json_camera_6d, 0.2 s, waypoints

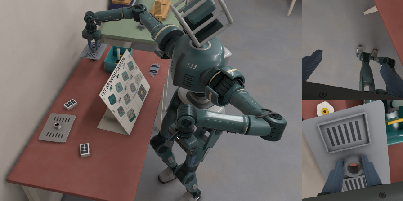R -370 -342 1905, -2 74 68, 98 15 -14, 33. L 112 200 1132, -3 72 70, -56 -59 58, 110. Base. Camera 1268, 3 -72 -70
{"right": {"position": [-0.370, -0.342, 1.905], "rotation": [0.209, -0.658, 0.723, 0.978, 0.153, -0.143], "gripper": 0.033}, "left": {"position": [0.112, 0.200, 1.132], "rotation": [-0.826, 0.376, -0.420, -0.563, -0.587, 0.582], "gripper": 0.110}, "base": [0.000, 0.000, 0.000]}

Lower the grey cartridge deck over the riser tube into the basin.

{"right": {"position": [-0.353, -0.346, 1.909], "rotation": [0.206, -0.658, 0.724, 0.978, 0.151, -0.140], "gripper": 0.000}, "left": {"position": [0.112, 0.200, 1.131], "rotation": [-0.826, 0.375, -0.420, -0.563, -0.587, 0.582], "gripper": 0.110}, "base": [0.000, 0.000, 0.000]}
